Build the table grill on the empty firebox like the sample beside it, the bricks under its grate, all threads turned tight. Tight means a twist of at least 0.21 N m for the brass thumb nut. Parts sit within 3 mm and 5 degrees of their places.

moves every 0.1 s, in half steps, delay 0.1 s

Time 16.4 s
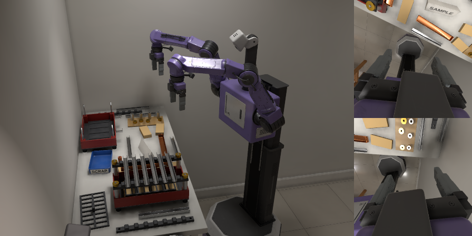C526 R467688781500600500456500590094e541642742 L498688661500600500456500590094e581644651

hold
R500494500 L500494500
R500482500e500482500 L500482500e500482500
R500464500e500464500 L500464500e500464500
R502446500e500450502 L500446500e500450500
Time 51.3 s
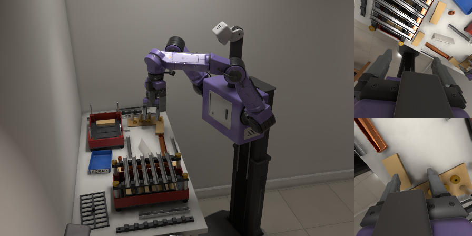C526 R460749738496597477401499515064e496628714 L476669619500600500450500587094e559625615

R542510496
R518504498500492498500
R504502499500498498500
hold
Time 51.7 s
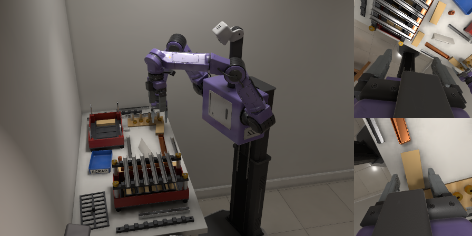C526 R470752737500597474400500498067e497627718 L476669619500600500450500587094e559625615

hold
hold
hold
hold
R500516502
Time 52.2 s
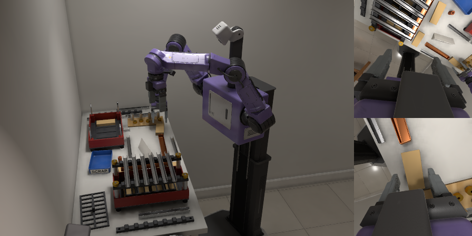C526 R470752737501596474400500498067e496627718 L476669619500600500450500587094e559625615

R500532502e471516515
R500546502
R498546502
R500538500
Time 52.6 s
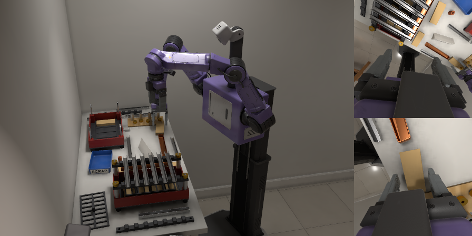C526 R470758737501596474400500498067e492629721 L476669619500600500450500587094e559625615

R500528500
R502516500
hold
hold
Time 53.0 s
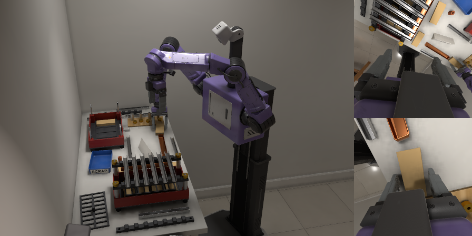C526 R470763737501596474400500498067e488632725 L476669619500600500450500587094e559625615

hold
R500500500500500500460
R500500500500500500460
R500500500500500500460
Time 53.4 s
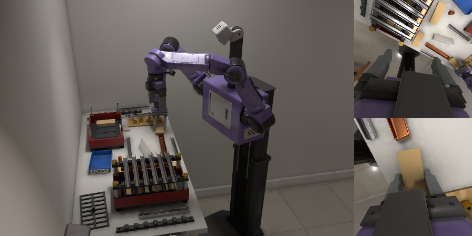C526 R470763737501596474400500498049e488632725 L476669619500600500450500587094e559625615

R500500500500500500490
R500500500500500500490
R500500500500500500490
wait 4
R500474500
R500444498500502500500e544472459
R489408498500506502500e574458436
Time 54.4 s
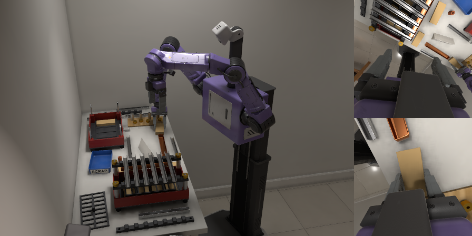C526 R469761737501596474400500498050e488632725 L476669619500600500450500587094e559625615

R476386495500512502500e585460431
R445390492500526500500e569472441
R414410491500542498500e537490457
R381446490500558498500e494512473
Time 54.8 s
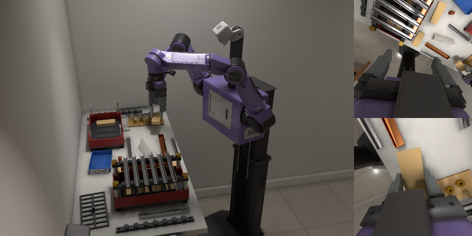C526 R464742736497597474400500509050e502625713 L477669619500600500450500587094e559625615

R364476490500566500500e465524481
R358494487500568500500e447534485
R359502485498570502500e443542484
R360502487498570502500e443548482
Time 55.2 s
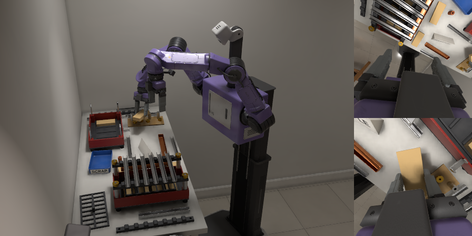C526 R439737734489597477412501547050e498628709 L476669619500600500450500587094e559625615

R360502487500570502500e442554480
R360502489500570502500e442560480
R360504489500570502500e443566482
R364504490498568502500e444570486
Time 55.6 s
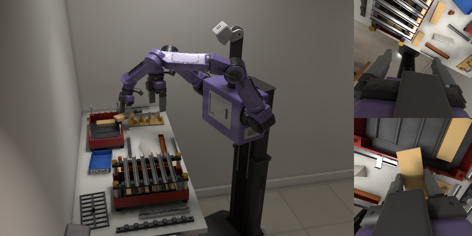C526 R414738732480597484440501580050e487638705 L476669619500600500450500587094e560625615

R373502490498564502500e445572492
R398500493500552502500
R427500496500538502500
R461498499500522502500
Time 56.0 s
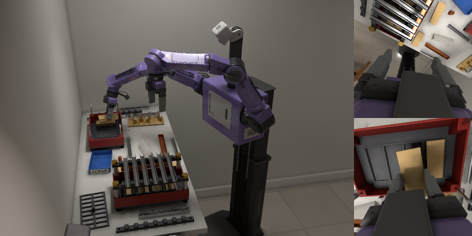C526 R393738730476597493473501596050e477651703 L476669619500600500450500587094e559625615

hold
R498498500
R500498500500500502500
R500498500
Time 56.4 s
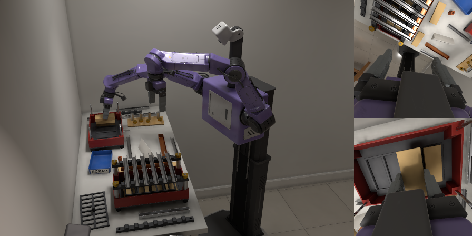C526 R389738730475597494480501598050e475654703 L476669619500600500450500587094e559625615

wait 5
R502496502
hold
hold
hold
R502528498
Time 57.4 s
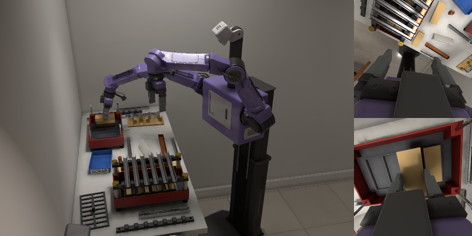C526 R389738730474596494480500598050e475654703 L476669619500600500450500587094e559625615

R501560496
R501580496
R500572498e482536500
R500550500e487530497
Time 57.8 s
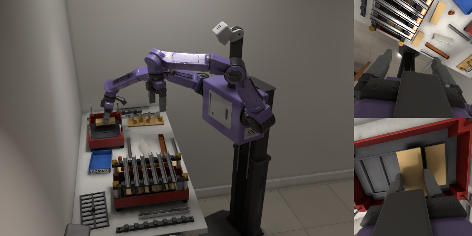C526 R389747730474596494480500598050e473658704 L476669619500600500450500587094e559625615

R502530502
R502516500
R502514500
R502510500
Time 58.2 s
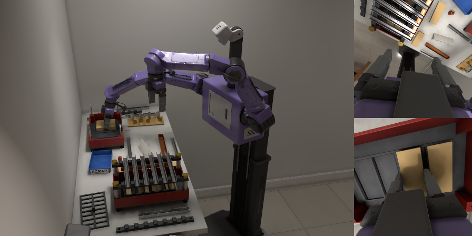C526 R389755730474596494480500598050e471662703 L476669619500600500450500587094e559625615

hold
hold
hold
R500500500500500500510
R500500500500500500505
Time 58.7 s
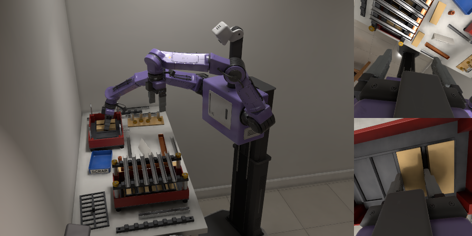C526 R389756730474596494480500598050e471663704 L476669619500600500450500587094e559625615

hold
hold
hold
hold
hold
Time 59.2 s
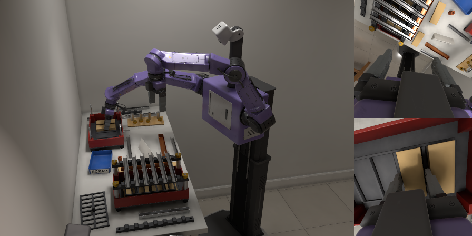C526 R389756730474596494480500598055e471663704 L476669619500600500450500587094e559625615

R502468500 L504510472
R500434500 L509522442
R500390498 L515538404
R505368495e536440494 L520548381
R522358481e549432481 L522554364
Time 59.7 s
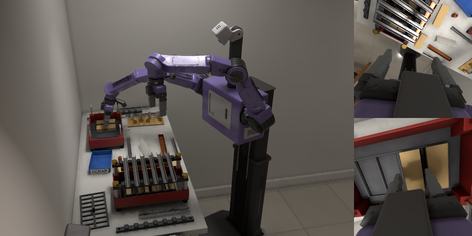C526 R389747730474596494480500598055e473657704 L477672611500600500450500587094e561625611

R542370462e564432467 L522556362
R570408437e582436446 L520556362
R587450423 L520552372
R570484439e567456468 L515536412
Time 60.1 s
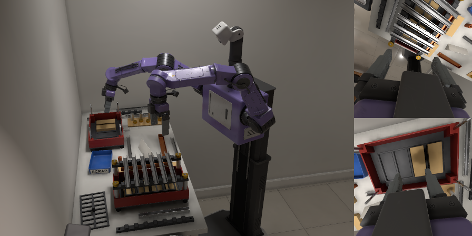C526 R395723724473596494480500598055e484645698 L481683586500600501450499587094e564627599

Re534460515 L507516457
R509502494e508460552
Re500462564
Re499466568
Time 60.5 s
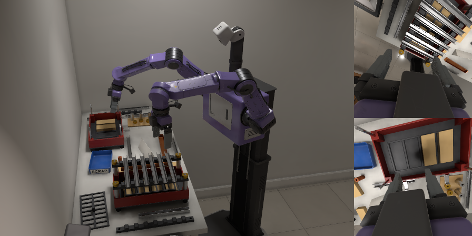C526 R404721716474596495480500598055e493637697 L483687574500600501450499587094e564629593

R507502494500498498503e504470561 L502502491
R542506460e530470522 L510520446
R580514426500500500500e560468484 L516538402
R607520402 L520552372
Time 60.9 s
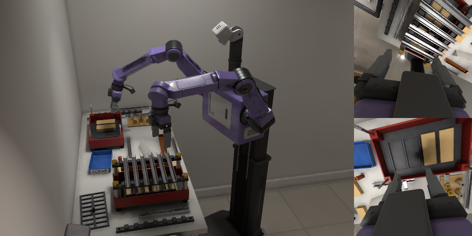C526 R406722715475597494480501598058e494631707 L483688572500600500450500587094e564630592

R614520396 L521554366
R614522398e586480462 L518546389
R613524402500500498503e576478485 L511534422
R613524404e568476503 L505516460
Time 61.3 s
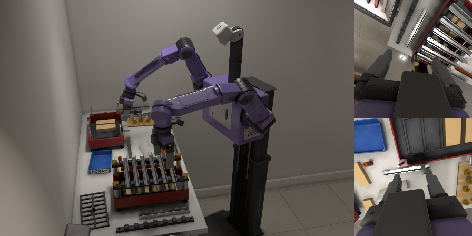C526 R426725697474596495480500598058e510626699 L486697550500600501450499587094e563637582

R613522404e560478511
R615522400e554484510
R614522398e546490506 L500500500
R614524396e541494501
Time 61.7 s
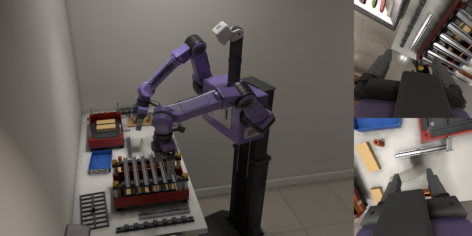C526 R446730679474596495480500598061e522623699 L487699545500600500450500587094e563639580

R614524396500500498504e532498497
R614524398e520500497
R608520406e509502496
R575514434e483498506
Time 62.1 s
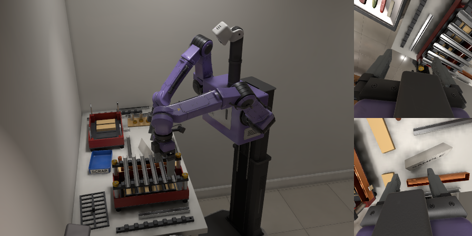C526 R467734660474596495480499598065e529622698 L487699544500600500450500587094e562639580

Re458494522
Re436492535
Re429496541
Re428500543
